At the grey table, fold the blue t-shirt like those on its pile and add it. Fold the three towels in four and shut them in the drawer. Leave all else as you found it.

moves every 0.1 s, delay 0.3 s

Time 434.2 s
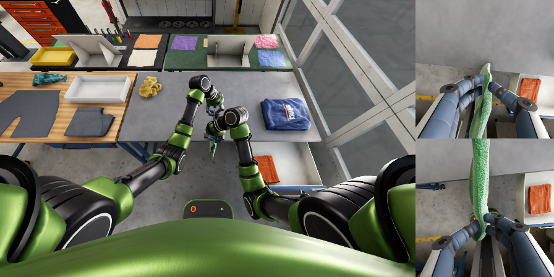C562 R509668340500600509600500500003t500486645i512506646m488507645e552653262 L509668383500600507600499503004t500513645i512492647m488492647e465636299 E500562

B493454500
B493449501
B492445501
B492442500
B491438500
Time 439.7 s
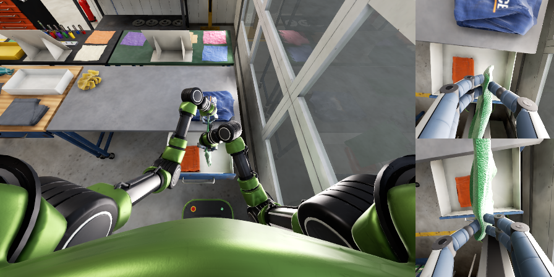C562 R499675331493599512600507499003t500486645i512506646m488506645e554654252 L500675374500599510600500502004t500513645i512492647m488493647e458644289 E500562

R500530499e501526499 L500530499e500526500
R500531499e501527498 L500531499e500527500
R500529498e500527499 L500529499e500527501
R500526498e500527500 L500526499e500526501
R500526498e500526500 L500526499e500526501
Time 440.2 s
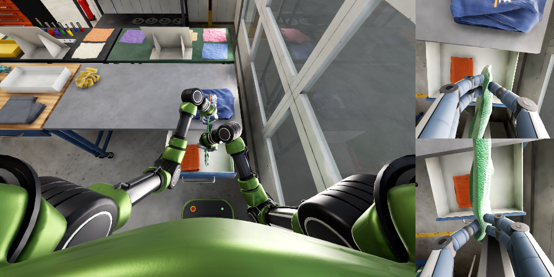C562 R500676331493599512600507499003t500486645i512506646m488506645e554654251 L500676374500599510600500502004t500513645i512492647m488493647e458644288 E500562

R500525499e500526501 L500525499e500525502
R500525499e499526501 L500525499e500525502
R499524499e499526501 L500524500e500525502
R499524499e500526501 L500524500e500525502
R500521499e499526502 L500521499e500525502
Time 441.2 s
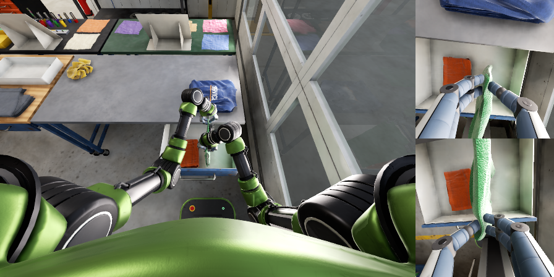C562 R500675331493599512600507499003t500486645i512506646m488506645e554654252 L500674374500599511600500502004t500513645i512492647m488493647e458644289 E500562

hold
hold
hold
hold
R495500499 L495500499
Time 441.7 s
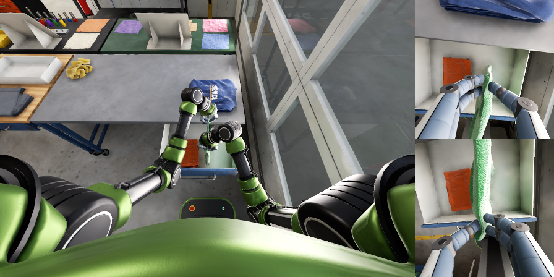C562 R500674331493599512600507499003t500486645i512506646m488506645e554654252 L500674374500599510600500502004t500513645i512492647m488493647e458644289 E500562

R490500498 L490501499
R483501498499500500500 L482502499499500500500
R478502499498500500500 L478503500
R477506499498500500500 L476506500
R479510499498499500500 L480510500499501500500
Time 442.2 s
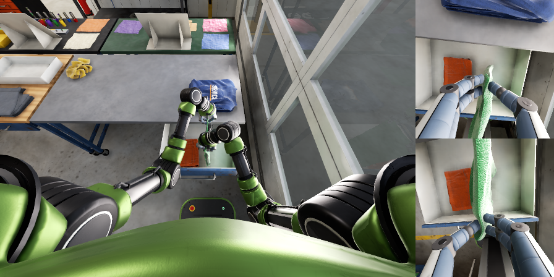C562 R497675331493599512600507499003t500486645i512506646m488506645e553654253 L497675374500599510600500501004t500513645i512492647m488493647e457644288 E500562

R488516499 L488516499
R498519499 L499520499
R510519498500500500500 L510520499500500500500
R518517498500500499500 L518517499
R523515498500500498500 L523515498
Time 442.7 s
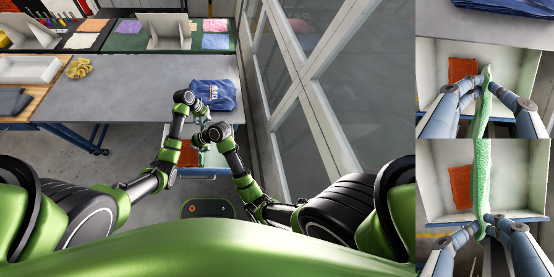C562 R490680331494599509600506500003t500486645i512506646m488506645e552654255 L490680374500600509600500501004t500513645i512492647m488493647e454645287 E500562

R524514499500500497500 L524514499
R523515499500500497500 L523515499501500499500
R521516499500500496500 L522515499501500498500
R521517498499500496500 L520517499501500497500
R520517499499500496500 L520517499502500497500
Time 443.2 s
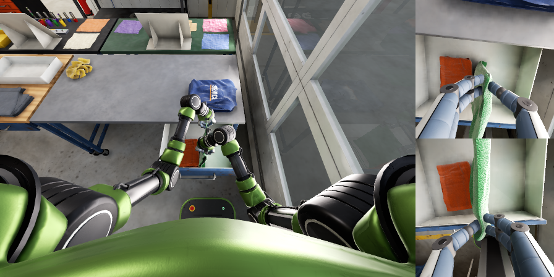C562 R499687331497600509600503500003t500486645i512506646m488506645e554654251 L499687374500600509600500501004t500513645i512492647m488493647e457645287 E500562

R520518499499500496500 L520517499502500497500
R520518499500500496500 L520517499502500497500
R520518498500500496500 L521518498
R520518498500500496500 L520518499501500497500
R519518499499500496500 L520518498502500497500
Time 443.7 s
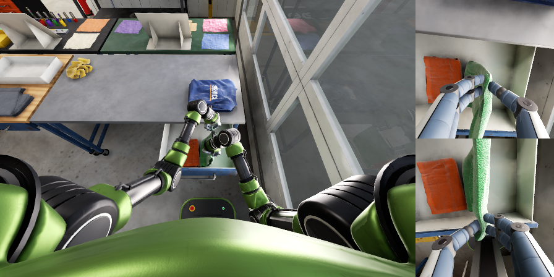C562 R507694331502600508600498500003t500486645i512506646m488506645e555654248 L508694374504599510600496501004t500513645i512492647m488493647e459645287 E500562

R519519499499501496500 L519518499502500496500
R518520499499500496500 L518519499502500496500
R517520499500500496500 L517520499501500496500
R517520499500500496500 L517521499501500496500
R517521499500500496500 L516521499501500496500
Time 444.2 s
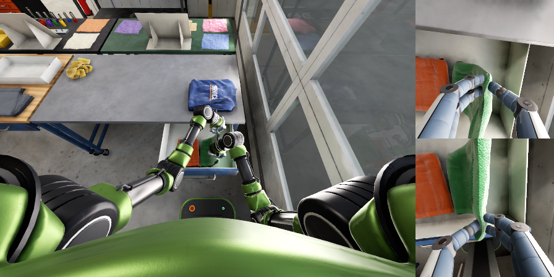C562 R516703331508599506600492499003t500486645i512506646m488507646e556654246 L516703374508599512600492501004t500514645i512492647m488493647e461644287 E500562

R517521499500500496500 L516521499502500496500
R516521499500500496500 L516521499502500496500
R516521499499500497500 L517520499502500496500
R516520499499500497500 L516520499
R514517499499500497500 L513517499501500497500
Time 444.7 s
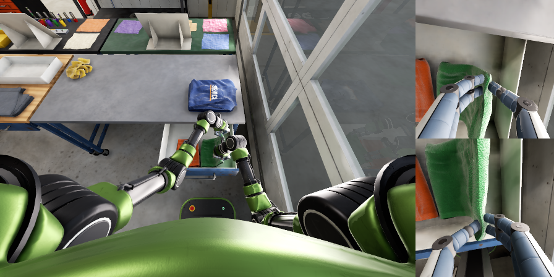C562 R523712331513599506599487500003t500486645i512506646m488507646e556654244 L523712374513598514599487501004t500514645i512492647m488493647e463643289 E500562

R510513499500500497500 L510513499
R506508499 L506507499501499498500
hold
hold
hold
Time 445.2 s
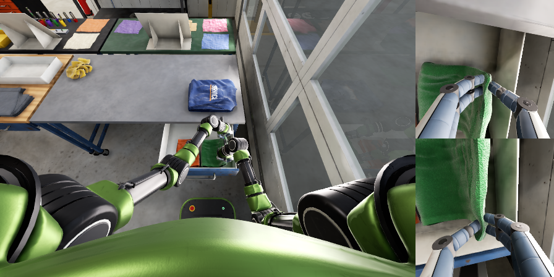C562 R529719331517598505598483500003t500486645i512506646m488507646e556654244 L529719374517597515599483501004t500514645i512492647m488493647e466641291 E500562

hold
R497495499500500501500 L497495499500501500500
R493491499 L493491500500501501500
R488484499501500502500 L488484500499500502500
R484479499501500503500 L484479500499500503500
R482476498501500504500 L482476500499500503500
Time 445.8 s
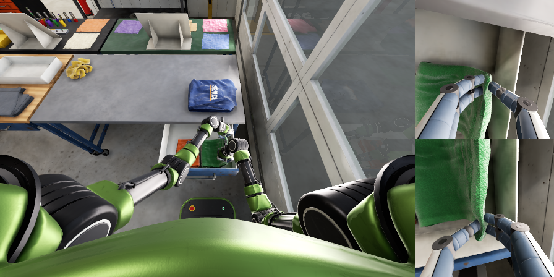C562 R529718331517598505599483500003t500486645i512506646m488507646e556654244 L529719374517597515599483501004t500514645i512492647m488493647e466641291 E500562

R481476498500500504500 L481476500499500504500
R481476499500500504500 L481476500499500504500
R481476500501500504500 L482475500499501504500
R481476499501500504500 L481475500499501504500
R481476499501500504500 L480476500499500504500
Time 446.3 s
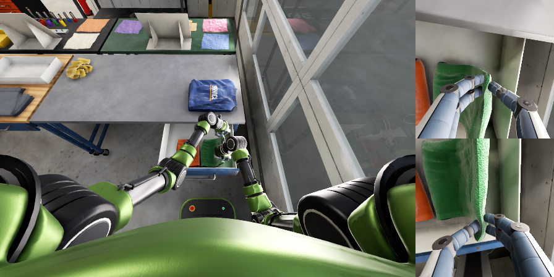C562 R522710331513599506599487499003t500486645i512506646m488507646e556654245 L522710374512598514599487501004t500514645i512492647m488493647e463643288 E500562

R480476499500500504500 L480476500499500503500
R479477499500500504500 L479477500498500503500
R479478499500500504500 L478477501
R478479499501500504500 L478478501499500503500
R478478499501500504500 L478478500499500503500
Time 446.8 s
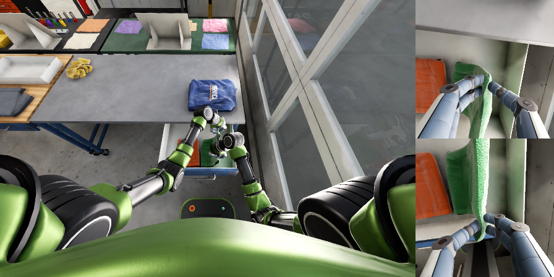C562 R514700331507600507600493499003t500486645i512506646m488507646e556654247 L514700374507599512600492501004t500514645i512492647m488493647e460644287 E500562

R478479499501500504500 L478479500499500503500
R478478499501500504500 L477479500499500503500
R478479498500500504500 L478479500
R478478499500500504500 L478478500499500502500
R479478499501500504500 L478478500499500502500
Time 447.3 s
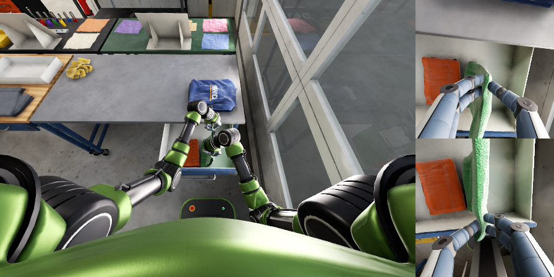C562 R504691331501600508600499499003t500486645i512506646m488507645e555654249 L505691374504599511600496501004t500513645i512492647m488493647e458645286 E500562

R480477499 L479477500
R481476499500500503500 L480476500499500501500
R481475499500500503500 L482475500
R483475499500500503500 L483475500
R486479498 L486478500
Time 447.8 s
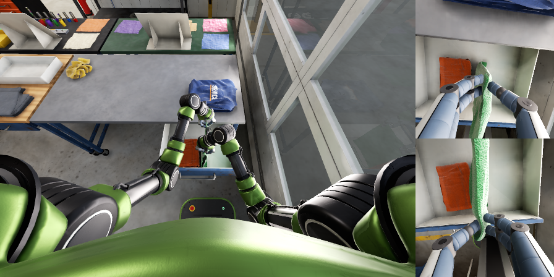C562 R496682331497600509600503499003t500486645i512506646m488506645e552654254 L495682374501600509600499501004t500513645i512492647m488493647e455645287 E500562

R489483498500500502500 L489483500
R493490499 L493489500
hold
R499498499
hold
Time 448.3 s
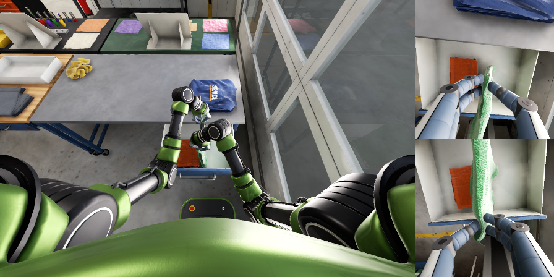C562 R489673331494599509600507499003t500486645i512506646m488506645e550653258 L489673374501600509600499501004t500513645i512492647m488493647e454644289 E500562

hold
hold
hold
hold
hold
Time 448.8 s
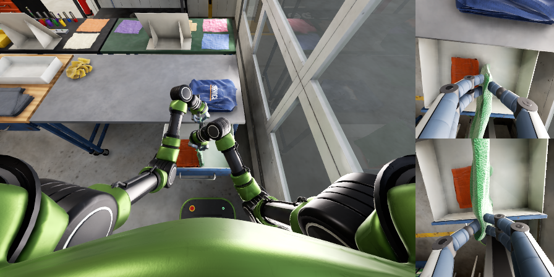C562 R489672331493599509600507499003t500486645i512506646m488506645e550653258 L488673374501600509600499501004t500513645i512492647m488493647e454644289 E500562

hold
hold
hold
hold
hold
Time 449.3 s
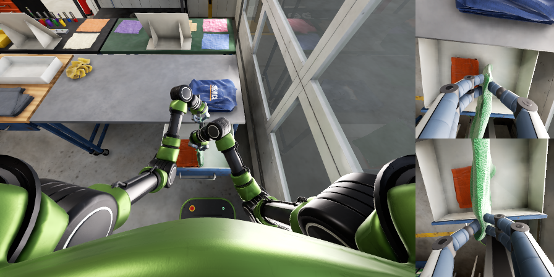C562 R489672331493599509600507499003t500486645i512506646m488506645e550653258 L489673374501600509600499501004t500513645i512492647m488493647e454644289 E500562

hold
hold
hold
hold
hold
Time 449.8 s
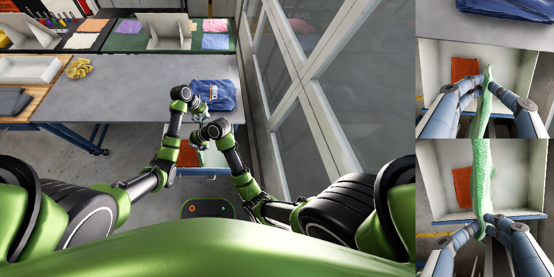C562 R489672331493599509600507499003t500486645i512506646m488506645e550653258 L489673374501600509600499501004t500513645i512492647m488493647e454644289 E500562

R501503499 L502502499
R502507499 L503506499500500501500
R505513498500499500500 L506512499
R508516498 L509515499
R513516498 L514516498
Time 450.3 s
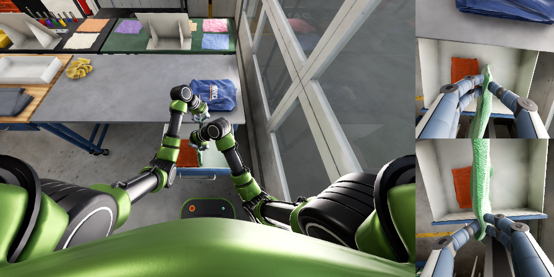C562 R489673331493599509600507499003t500486645i512506646m488506645e550654257 L489673374501600509600499501004t500513645i512492647m488493647e454644289 E500562

R517514498500500499500 L517513499
R519512499500500498500 L520512498
R520511499 L520510499
R521511499500500498500 L520511499
R520511498500500498500 L520511499
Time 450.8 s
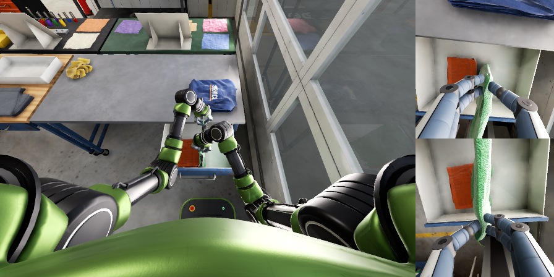C562 R493679331494599508600506500003t500486645i512506646m488506645e552654254 L494679374500600508600500501004t500513644i512492647m488493647e456644288 E500562

R519512499500500497500 L520512499501500499500
R518513498500500497500 L519513499
R518514499500500497500 L518514499501500498500
R518515499500500497500 L517514499501500498500
R517515499500500496500 L517515499502500497500
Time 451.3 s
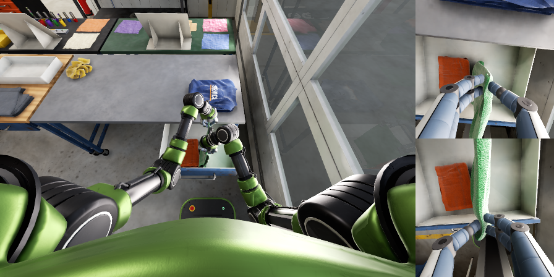C562 R502684331497600508600503500003t500486645i512506646m488506645e554654250 L502684374500600509600500501004t500513644i512492647m488493647e458644288 E500562

R517515498500500496500 L517515499502500497500
R517515498499500496500 L516515498502500497500
R517515499499500496500 L517515498
R516515499499500496500 L517515499501500497500
R516516499500500496500 L516515499501500497500
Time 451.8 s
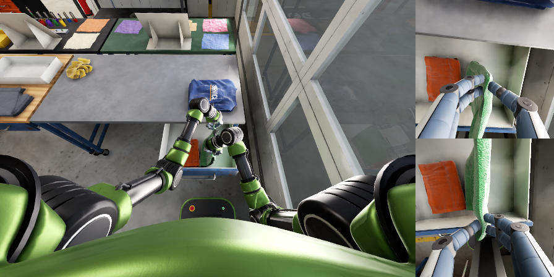C562 R509691331502600508600498500003t500486645i512506646m488507645e555654247 L510691374503599510600497501004t500513645i512492647m488493647e460644287 E500562

R515517499500500497500 L515516499502500497500
R514518499500500497500 L514518499502500497500
R513518498499500497500 L513519499501500497500
R512519498500500497500 L512519499501500497500
R512519499500500497500 L511519499501500497500
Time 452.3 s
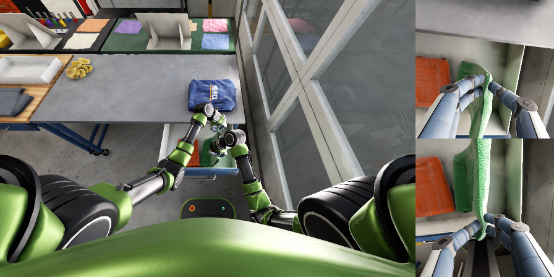C562 R516698331507600507600493500003t500486645i512506646m488507646e556654246 L517698374507599512600493501004t500513645i512492647m488493647e462644287 E500562

R511519499500500497500 L511519499501500497500
R511519499500500497500 L511519499501500497500
R512519499500500497500 L512519499501500497500
R512519499500500497500 L512518499502500497500
R512519499499500497500 L512518499502500497500
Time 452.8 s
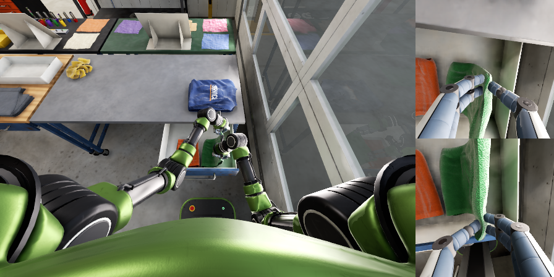C562 R522706331511599506599489500003t500486645i512506646m488507646e556654244 L522706374511599513599489501004t500513645i512492647m488493647e463643288 E500562

R512519499 L512519499501500497500
R511519499500500498500 L511519499501500497500
R510516499500500498500 L509516499501500497500
R507512499500500498500 L507512499
R504507499 L504507499
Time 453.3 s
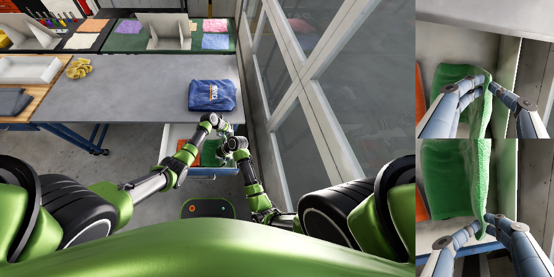C562 R527715331515599505599485500003t500486645i512506646m488507646e556654244 L527715374514598515599485501004t500514645i512492647m488493647e466641290 E500562

R501503499500500499500
hold
hold
hold
hold
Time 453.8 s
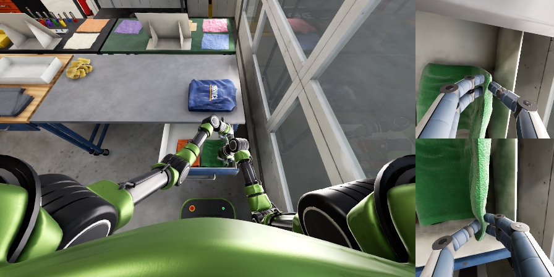C562 R529719331517598505599483500003t500486645i512506646m488507646e556654244 L530719374516597515599483501004t500514645i512492647m488493647e467640292 E500562

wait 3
R500495499 L500495499
R501491499 L501491499
R501486498 L501486499
R501482498501500501500 L501482499
R501480498 L501479500500500500500
R502478499 L501478500
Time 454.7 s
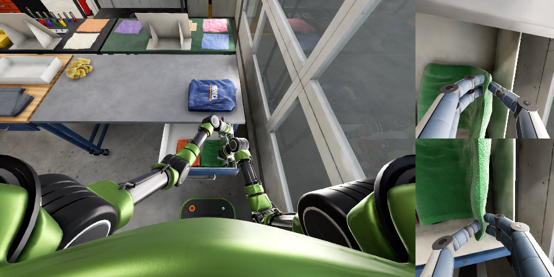C562 R530717331517598505599483500003t500486645i512506646m488507646e556654244 L530717374516597515599483501004t500514645i512492647m488493647e466641291 E500562

R502478499 L502478500
R502478499500500501500 L502478499499500501500
R502479499 L502478499
R502479498501500501500 L501477499
R501479498 L501477500
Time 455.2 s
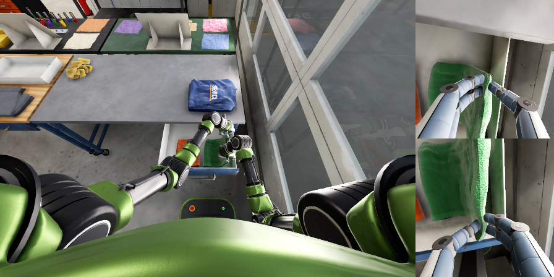C562 R530708331516599506599484500003t500486645i512506646m488507646e556654243 L531708374516598515599484501004t500514645i512492647m488493647e466642289 E500562

R501479498 L501478500
R501481499500500501500 L501482499500500501500
R501485499 L501486499
L500491500
hold
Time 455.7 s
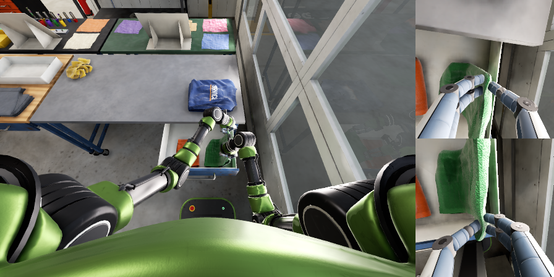C562 R531699331515599507599485499003t500486645i512506646m488507646e556654243 L531699374515598514599485501004t500514645i512492647m488493647e466642289 E500562

hold
hold
L500499499
hold
hold
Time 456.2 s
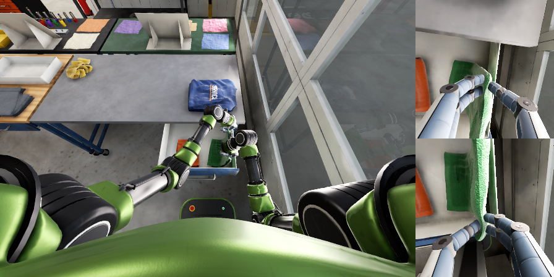C562 R531697331514599507599486499003t500486645i512506646m488507646e556654243 L531697374514598514599486501004t500514645i512492647m488493647e466642289 E500562

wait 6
R499502499500500499500 L499503499500500499500
R499507499500500498500 L499507499500500498500
R499513499500500497500 L499513499500500496500
R498517499500500496500 L499517500500500495500
R498520499500500495500 L498520500501500495500
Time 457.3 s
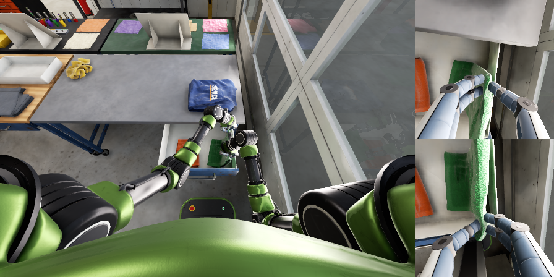C562 R531698331514599507599486499003t500486645i512506646m488507646e556654243 L532698374515598514599485501004t500514645i512492647m488493647e466642289 E500562

R498521499500500495500 L498521500501499495500
R499521499500500495500 L498521499501499495500
R498521499499500495500 L499521499501500495500
R498521499499500494500t500525487 L499521499501500495500
R498521499499500495500 L498521499501500494500
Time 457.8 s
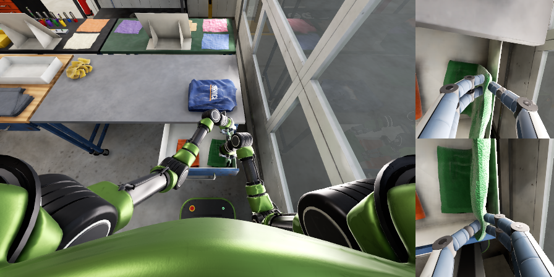C562 R531706331521598506598479499003t500486645i512507646m488507646e556654243 L531706374521597515598479501004t500514645i512492647m488493647e465642289 E500562

R498521500500500495500 L498521499500500494500
R498521499500500495500 L497521499500500494500
R497521499500500494500 L497521500500500494500
R496521499499500494500 L497521500500500494500
R495521499 L496520500
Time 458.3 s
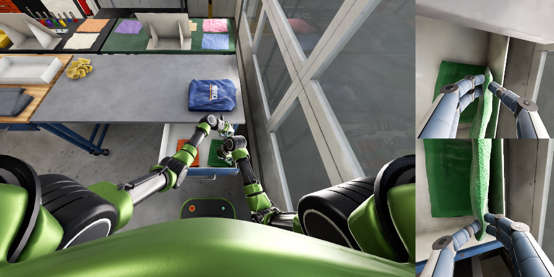C562 R531715331528596505596472499003t500487645i512507646m488507646e556654245 L531715374528595515596471501004t500514645i512492647m488493647e464642290 E500562

R494520500499500497500 L494519499500500497500
R492519499499500500500 L491518499501500500500
R490517499499501502500 L490517499501500502500
R489514499499501503500 L490514499500500503500
R491510499499500503500 L492510499
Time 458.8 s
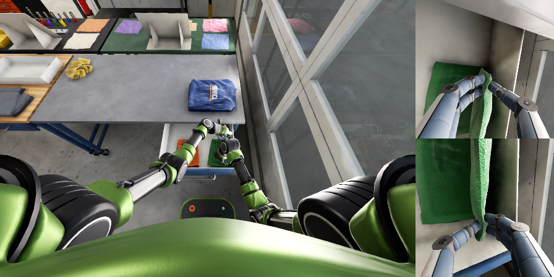C562 R529724331535594504594465500003t500487645i512507646m488507646e555654248 L530724374534593515594465501004t500514645i512493647m488493647e464639294 E500562

L494505499500500502500
R497502499 L497502500
hold
hold
hold
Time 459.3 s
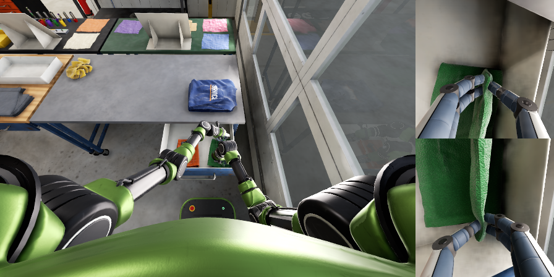C562 R526729331531595502595469500003t500487645i512507646m488507646e554654250 L526729374531594515595468501004t500514645i512492647m488493647e464638296 E500562

R497500499500500502500 L497499499500500501500
R494501500500501504500 L494500500500500504500
R489502500500501507500 L490502500501500507500
R486503500500501510500 L487503500501500509500
R483504500500500511500 L485503500501500511500
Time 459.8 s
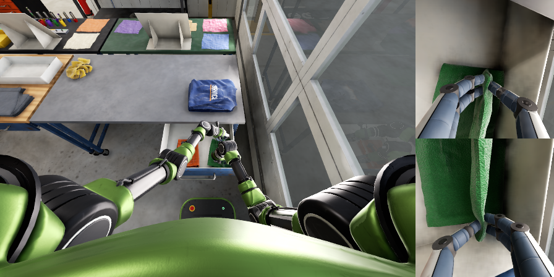C562 R525729331529596502596471500003t500487645i512507646m488507646e554654250 L525730374529594515595470501004t500514645i512492647m488493647e464638296 E500562

R483505500500500512500 L485504500500500511500
R483506501500501511500 L486505501500500511500
R484508501500502511500 L487507501500501511500
R484509500500502510500 L487509501500503511500
R485509500500502510500 L488509500499504510500
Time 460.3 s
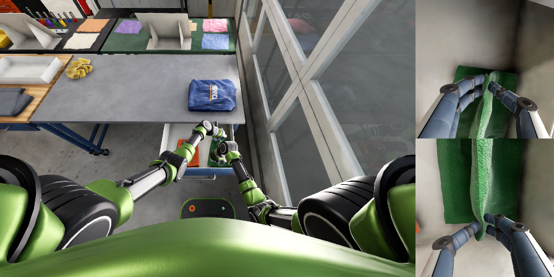C562 R518732332515599502599485499003t500486645i512506646m488507646e554654251 L519732375515598516599484501004t500513644i512492647m488493647e464639295 E500562

R487508500501502509500 L490507500499503509500
R490506500501502507500 L492505499499502507500t500476488
R494504499 L495503500
L497501499500501502500
hold
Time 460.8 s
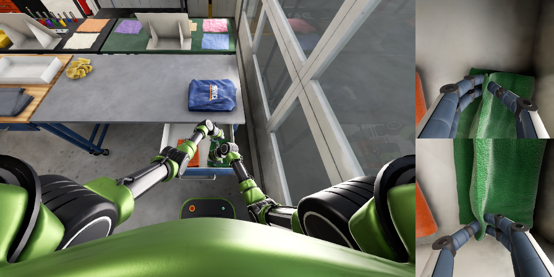C562 R512735332502600502600499496003t500486645i512506646m488507645e554654252 L514735375502599514600498497003t500513644i512492647m488493647e467636299 E500562

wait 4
L500498500
hold
hold
R498502500 L498501500
R496504501500499501500 L497504501
R494507501 L496506502
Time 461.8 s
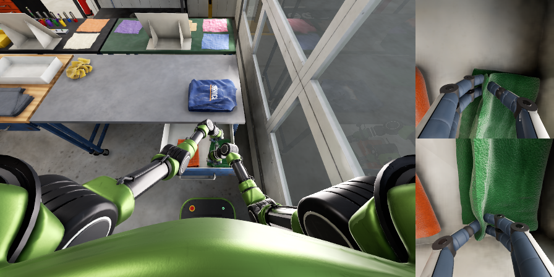C562 R511736332500600502600500495003t500486645i512506646m488507645e554654252 L514736375500599514600500496003t500513644i512492647m488493647e467635300 E500562

R494507502 L496507502
hold
hold
hold
hold
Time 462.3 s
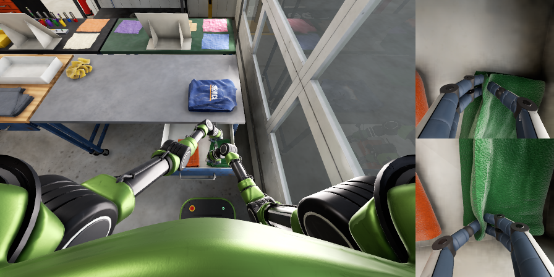C562 R509738333500600502600501496003t500486645i512506646m488507645e553654254 L512738376500599514600500496003t500513644i512492647m488493647e468631305 E500562

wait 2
R500500499
R500501499
L500500499
R500501499
R500501499
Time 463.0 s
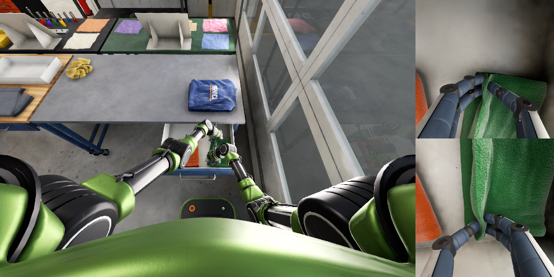C562 R509739333499600502600501496003t500486645i512506646m488507645e553654254 L512738376500599514600500496003t500513644i512492647m488493647e469631305 E500562

R500502499 L499498498
hold
hold
L499499499
hold
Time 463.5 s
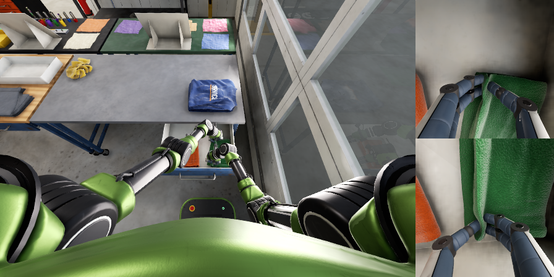C562 R509739333499600502600501496003t500486645i512506646m488506645e553654254 L512739376500599514600500496003t500513644i512492647m488493647e469631305 E500562

hold
hold
R499500499t500523488i500485492m500485493 Lt500479490i500518491m500518491
R497500499t500510495i500497497m500497498 L498498499t500491496i500505496m500505496
R496500499t500496499i500512500m500511500 L496498499t500506501i500491499m500490499
R495500499t500490500i500516501m500516501 L495499499t500511501i500486499m500485499
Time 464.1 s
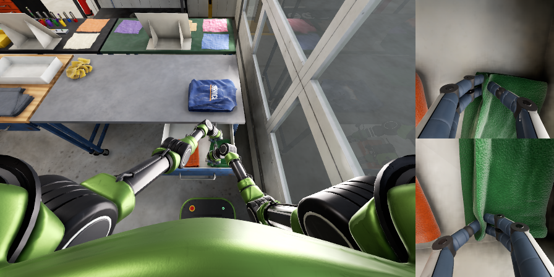C562 R509739333499600502600501496003t500486645i512506646m488506645e553654254 L512739376500599514600500496003t500513644i512492647m488493647e469630305 E500562

R495499499t500489501i500517501m500517501 L495499499t500513501i500486499m500485499
R495499500500500500500t500491501i500514501m500514501 L495499499t500510501i500490500
R495499500t500497500i500510500m500510501 L495499498t500504500i500496500m500496500
R495499500m500507501 L495499498t500500501
R496500500t500501500i500503500m500504501 L495499499t500497500i500502500m500502500
